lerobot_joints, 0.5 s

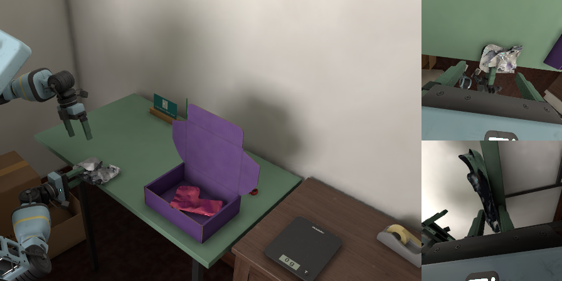R joints 58 -4 -84 83 -61 -61 -1, 474 184 8, 92 38 -2, -1 -2 -100, 31. L joints 90 56 -51 110 -95 91 71, 504 258 133, 12 -29 -95, 36 -88 31, 110. Torso joints 374. Base. Camera 279 -1079 1000, 42 71 -56, 87 -48 5
{"right_j1.pos": 58.1, "right_j2.pos": -4.1, "right_j3.pos": -83.8, "right_j4.pos": 82.8, "right_j5.pos": -60.6, "right_j6.pos": -60.7, "right_j7.pos": -1.4, "right_grip.pos": 28, "left_j1.pos": 89.6, "left_j2.pos": 55.7, "left_j3.pos": -50.6, "left_j4.pos": 110.5, "left_j5.pos": -94.7, "left_j6.pos": 91.2, "left_j7.pos": 71.0, "left_grip.pos": 100, "t1.pos": 374.5, "forward.pos": 0.0, "left.pos": 0.0, "turn_left.pos": 0.0}

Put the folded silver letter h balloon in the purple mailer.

{"right_j1.pos": 58.1, "right_j2.pos": -4.1, "right_j3.pos": -83.8, "right_j4.pos": 82.8, "right_j5.pos": -60.6, "right_j6.pos": -60.7, "right_j7.pos": -1.4, "right_grip.pos": 22, "left_j1.pos": 89.6, "left_j2.pos": 55.6, "left_j3.pos": -50.6, "left_j4.pos": 110.5, "left_j5.pos": -94.7, "left_j6.pos": 91.2, "left_j7.pos": 70.9, "left_grip.pos": 100, "t1.pos": 374.5, "forward.pos": 0.0, "left.pos": 0.0, "turn_left.pos": 0.0}
